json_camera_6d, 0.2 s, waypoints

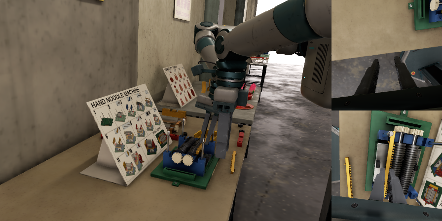R 147 110 1006, -21 92 32, -91 -31 28, 9. L 144 99 683, -4 96 27, 35 -24 90, 38. Base. Camera 483, 5 -96 -27
{"right": {"position": [0.147, 0.110, 1.006], "rotation": [-0.360, 0.230, -0.904, -0.909, -0.306, 0.284], "gripper": 0.009}, "left": {"position": [0.144, 0.099, 0.683], "rotation": [-0.934, -0.136, 0.330, 0.355, -0.240, 0.904], "gripper": 0.038}, "base": [0.000, 0.000, 0.000]}

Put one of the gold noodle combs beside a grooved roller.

{"right": {"position": [0.146, 0.112, 1.007], "rotation": [-0.361, 0.239, -0.902, -0.910, -0.302, 0.284], "gripper": 0.000}, "left": {"position": [0.144, 0.099, 0.683], "rotation": [-0.934, -0.136, 0.330, 0.354, -0.241, 0.904], "gripper": 0.038}, "base": [0.000, 0.000, 0.000]}
